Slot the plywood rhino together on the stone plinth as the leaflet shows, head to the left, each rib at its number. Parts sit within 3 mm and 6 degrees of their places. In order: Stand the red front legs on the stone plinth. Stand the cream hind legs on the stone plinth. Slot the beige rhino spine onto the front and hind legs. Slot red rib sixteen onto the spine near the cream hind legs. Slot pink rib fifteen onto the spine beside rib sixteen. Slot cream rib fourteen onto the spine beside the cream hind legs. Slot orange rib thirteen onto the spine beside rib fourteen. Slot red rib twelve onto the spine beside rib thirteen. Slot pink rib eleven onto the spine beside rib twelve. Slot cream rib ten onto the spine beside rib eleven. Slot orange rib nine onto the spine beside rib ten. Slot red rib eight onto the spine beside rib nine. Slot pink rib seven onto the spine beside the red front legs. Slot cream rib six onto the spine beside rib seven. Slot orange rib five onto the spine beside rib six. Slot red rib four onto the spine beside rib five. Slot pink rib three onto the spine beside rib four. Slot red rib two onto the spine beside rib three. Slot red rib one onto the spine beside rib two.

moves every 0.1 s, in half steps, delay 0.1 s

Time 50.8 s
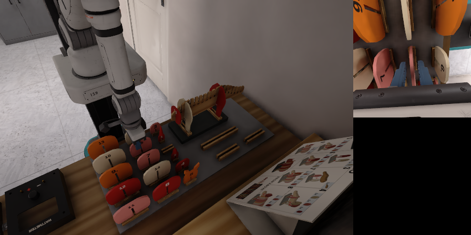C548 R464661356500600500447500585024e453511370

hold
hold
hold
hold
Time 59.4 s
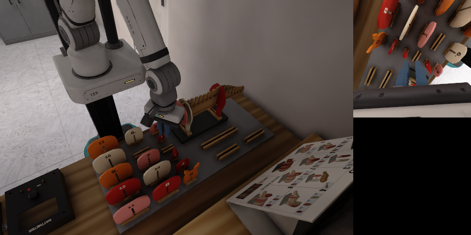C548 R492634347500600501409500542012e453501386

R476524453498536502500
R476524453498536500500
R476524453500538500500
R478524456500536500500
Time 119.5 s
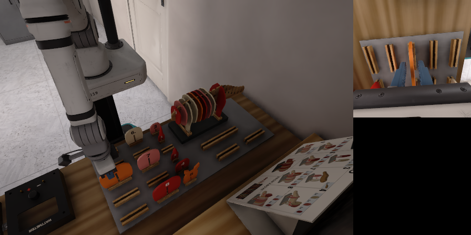C548 R447657324500600501447499585024e435513359

hold
hold
R500500500500500500476
hold
hold
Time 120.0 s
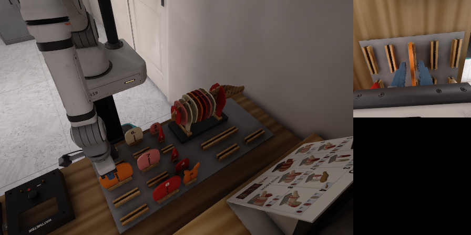C548 R447658324500600501447499585022e435513359

hold
hold
hold
R500496500
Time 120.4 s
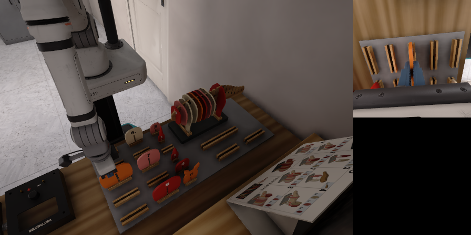C548 R447658324500600501447499585005e435514359

R500490500
R500478500
R500466502500498500500
R502452504500492500500
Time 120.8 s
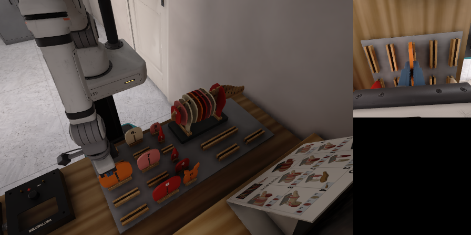C548 R447655324500600501447499585005e435512360

R507438507500482500500
R518428516500474500500
R532424526500468500500
R545426537500466500500
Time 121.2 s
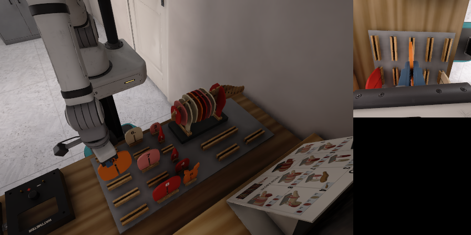C548 R449641327500600501435499576005e433504369

R556430545500464500500
R563438552500464500500
R566446556502464500500
R568452556502464500500
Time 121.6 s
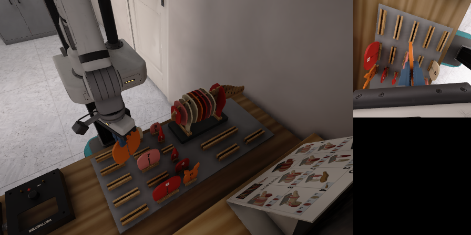C548 R461627337499600500417499556005e435495384

R570456558502464500500
R572460559500464500500
R574464561500464498500
R574466561502464498500
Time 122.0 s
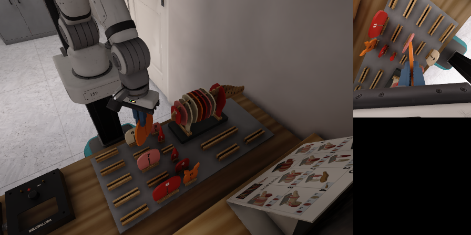C548 R476618349499600500405499532005e437491396

R574468561502464500500
R576472561500464500500
R577474563500462500500
R577474563502464500500
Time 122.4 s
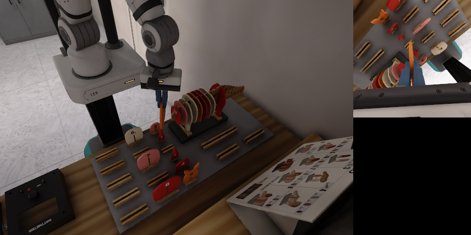C548 R492612362499600500400499506005e440489404

R577474563502464500500
R577478563502464500500
R577478565502464498500
R577480565502464498500
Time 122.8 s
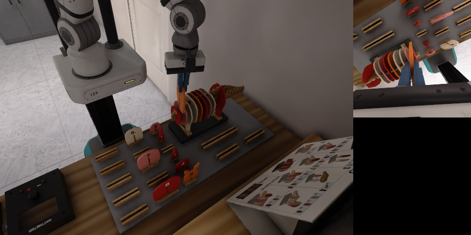C548 R508606376498600500402498479005e444489409

R577480563500464500500
R579484563500464500500
R579488565500466500500
R575494563502476500500
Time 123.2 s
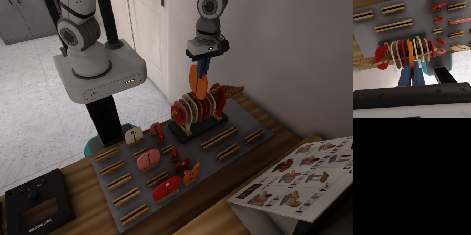C548 R522603387498600500410498456005e451491414

R572502559
R561512551500498498500
R545524537500500498500
R525526523
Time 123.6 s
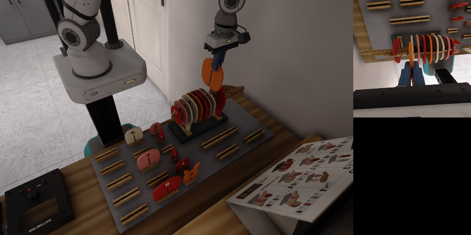C548 R539604401499600499415499447005e461496417

R511522511
R504514501
R500506500
hold
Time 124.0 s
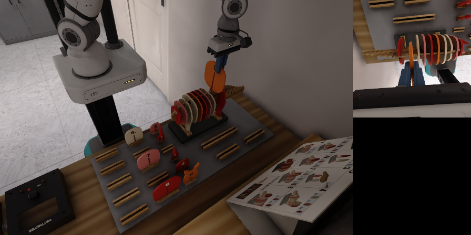C548 R541608403499600500415499447005e465498418

hold
R500502500
R500506500
R500518500
R500526500
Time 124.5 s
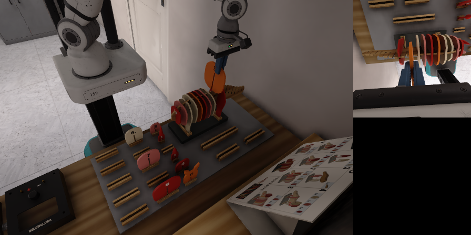C548 R541609403499600500415499447005e466498417

R500534500
R500538500
R498536500
R498534500
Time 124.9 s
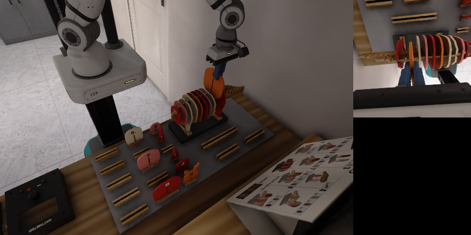C548 R541616403499600500415499447005e469501417

R500538500
R500542500
R500544500
R500542500
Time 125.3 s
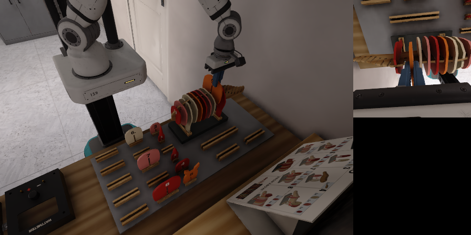C548 R541625403499600500415499447005e473504416

R500538500
R500534500
R500534500
R500534500
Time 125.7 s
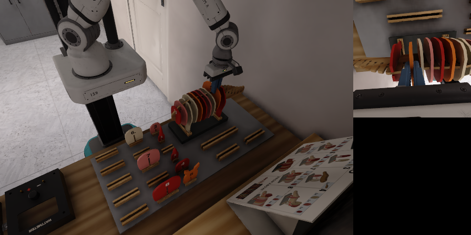C548 R541633403499600500415499447005e478507415

R500528500
R498522500
R498512500
hold
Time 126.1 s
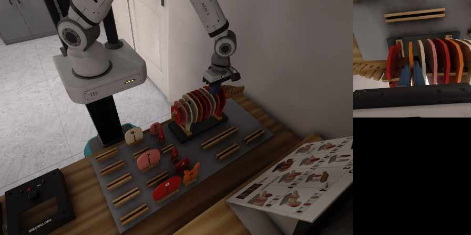C548 R541639403499600500415499447005e481510415

R500502500
hold
R500502500500500500510
R500502500500500500507
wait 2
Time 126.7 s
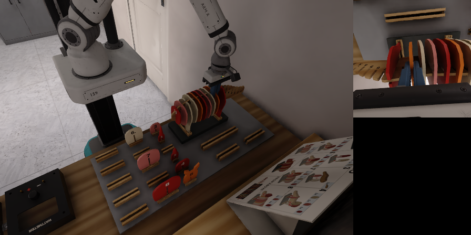C548 R541639403499600500415499447005e481511414

R500498500
R498488500
R500476500
R500460500500502500500
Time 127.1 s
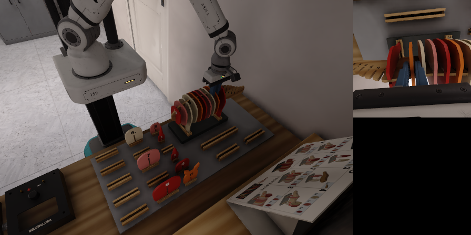C548 R541639403499600500415499447012e481510414

R497448494500506500500
R484452472500518500500
R469464445500530500500
R461482428500534500500
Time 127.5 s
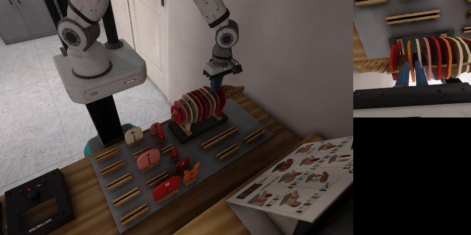C548 R540629401499600500412499452012e475506414

R458494425500536500500
R458504425500538500500
R456508423500538500500
R456512423498536500500
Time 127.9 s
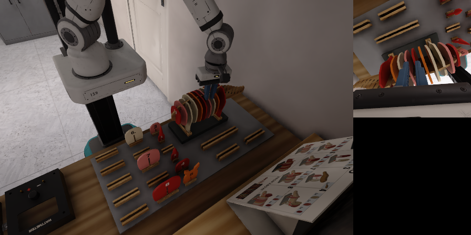C548 R531627385499600500403499477012e470503407

R458512423498536500500
R458514425500536500500
R458516425500536500500
R456518425500536502500
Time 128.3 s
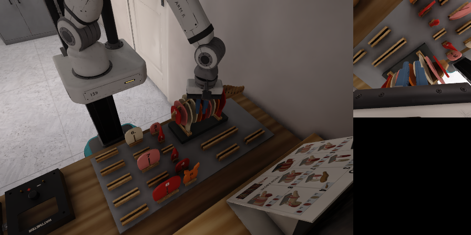C548 R522630369500600500400500504012e466503399

R458518425500538502500
R458518425498538500500
R458518425498536500500
R458516425498536500500
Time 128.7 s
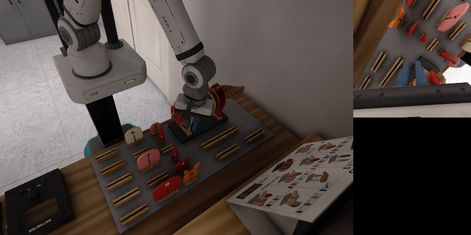C548 R513634353499600501405499531012e464506389

R458518425500536500500
R458520425500536500500
R458520425500536500500
R458520425498536500500
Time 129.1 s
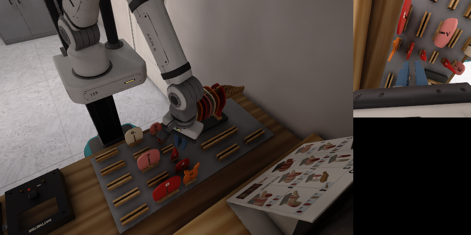C548 R506637339499600501415499552012e461509379

R458520427498536500500
R459522431500536500500
R464522436500532500500
R471522449498526500500
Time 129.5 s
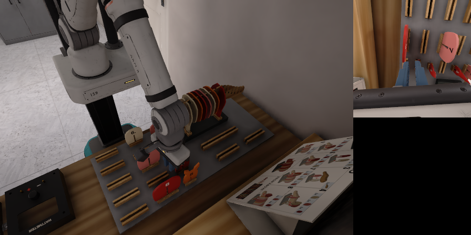C548 R496642321499600501434499575012e458515369

R479522464498520500500
R489520479500512500500
R495518493500504500500
hold
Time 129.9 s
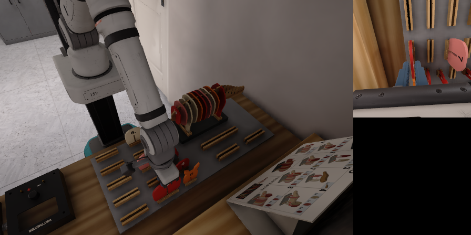C548 R491647313499600501447499585012e456519363

R500502502
hold
hold
R500506500500500500512
